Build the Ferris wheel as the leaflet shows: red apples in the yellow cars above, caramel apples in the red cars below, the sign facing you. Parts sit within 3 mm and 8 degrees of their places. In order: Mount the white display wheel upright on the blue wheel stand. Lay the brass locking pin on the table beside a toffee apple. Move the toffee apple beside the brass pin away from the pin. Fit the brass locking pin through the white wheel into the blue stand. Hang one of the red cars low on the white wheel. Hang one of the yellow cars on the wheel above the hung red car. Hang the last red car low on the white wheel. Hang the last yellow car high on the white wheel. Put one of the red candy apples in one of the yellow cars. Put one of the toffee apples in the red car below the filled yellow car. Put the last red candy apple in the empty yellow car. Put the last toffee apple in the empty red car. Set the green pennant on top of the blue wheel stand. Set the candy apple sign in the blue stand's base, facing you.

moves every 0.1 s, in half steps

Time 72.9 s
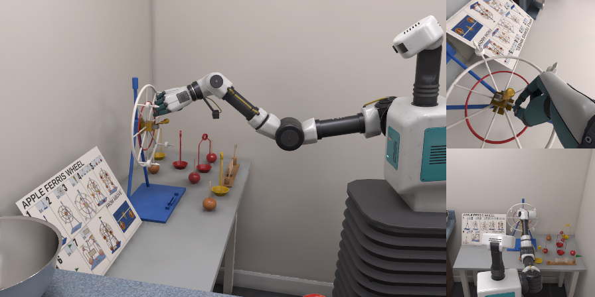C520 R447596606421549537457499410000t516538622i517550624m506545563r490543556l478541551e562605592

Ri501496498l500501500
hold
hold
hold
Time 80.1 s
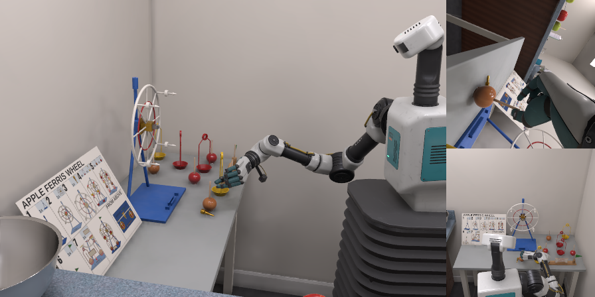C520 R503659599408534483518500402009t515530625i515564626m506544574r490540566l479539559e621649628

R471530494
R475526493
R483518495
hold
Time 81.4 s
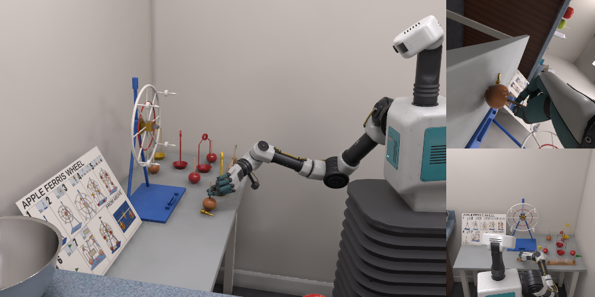C520 R497665598408534484517500402000t515537625i516556627m506544574r490540566l479539559e615651622

Ri500497499
Rt500505498i501493498m500500499r500500499
Rt500507497i501492497m500500497r500500497l500500497
Rt500507497i501491497
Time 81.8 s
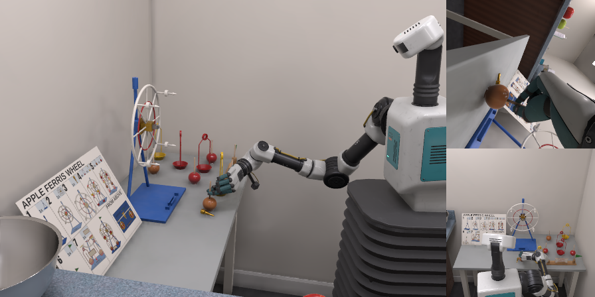C520 R497665598408534484517500402000t515538625i516554626m506544573r490540565l479539559e615651622

Rm500500497r500500497
Ri501493498m500500497r500500497l500500498
Rt501506499i501494499m500500497l500501498
Rm500500497r499501498
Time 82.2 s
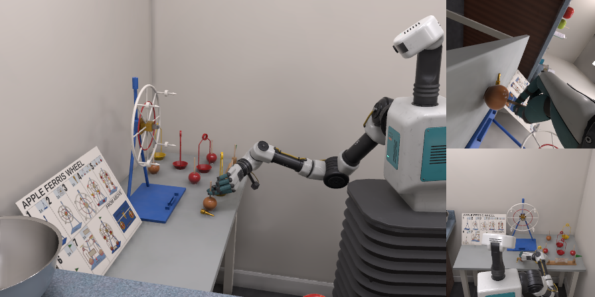C520 R497665598408534484517500402000t515538624i516553626m507544569r491540561l479540555e615651622

hold
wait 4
Rt500503499i500497499
Rt500501500i500501500
Rt500498500i500502500
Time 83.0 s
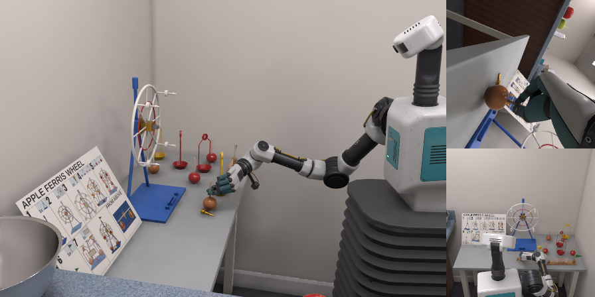C520 R497665598408534484517500402000t515537625i516554626m507544568r490541560l478540555e615651622

Rt500496500i500504500
Rt500490499i499511499m500500502r500500501l500500501
R500496498i499509499m500500504r500500502l500499502
Rt500495500m500499504r500499503l501498503
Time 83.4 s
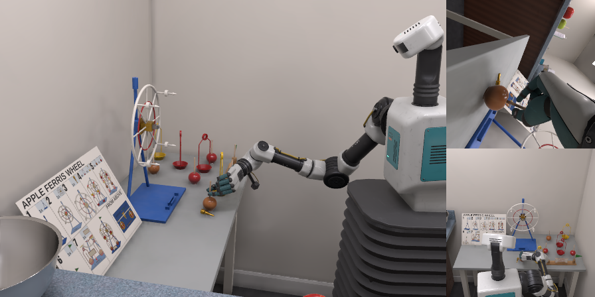C520 R497665598408534484517500402008t515530624i516562625m507544569r490541561l478540556e615651622

Rt501500500i499501500m500499503r500499503l501499503
Rt500502500m500500502r500500502
Rm500500502r500500502l500500502
Rt500501500r500500502
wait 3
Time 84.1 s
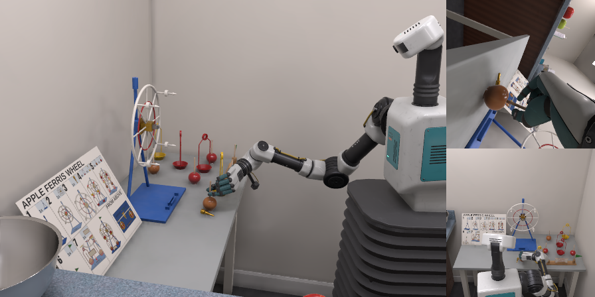C520 R497665598408534484517500402008t515530624i515564625m507543574r490540566l478539560e615651622

R505496503
R507496507500502502500
hold
hold
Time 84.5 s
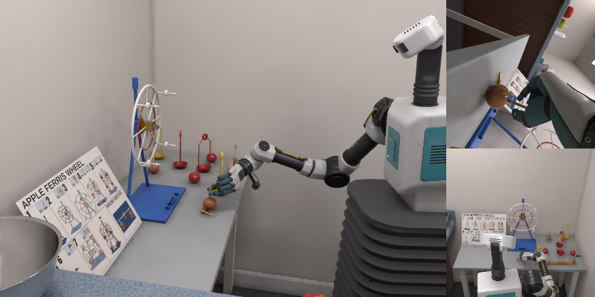C520 R498665599407534484517500401008t515530624i515564625m507543574r490540566l478539560e616651623

hold
hold
hold
R500498498
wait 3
R502494498t500505500i501495500
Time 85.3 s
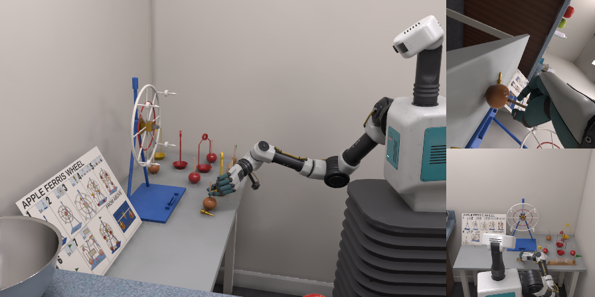C520 R497665599407534484517500401008t515530624i515563625m507543574r490540566l478539560e616651623

hold
Rt500505500i501495500
R502496498t500505500i500495500
Rt500505500i500495500
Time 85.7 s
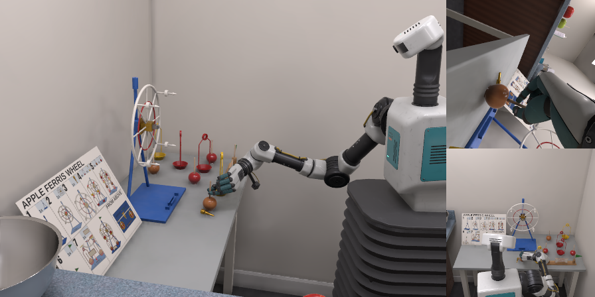C520 R497665599407534484517500401000t515537625i516557626m507543574r490540566l478539560e616651623

Rt500505500i500495500
Rt500502500i500498500
Rt500505498i501494498m500501499r500500499l501500499
Rt500506497i501493497m500500497r500500497l501500497
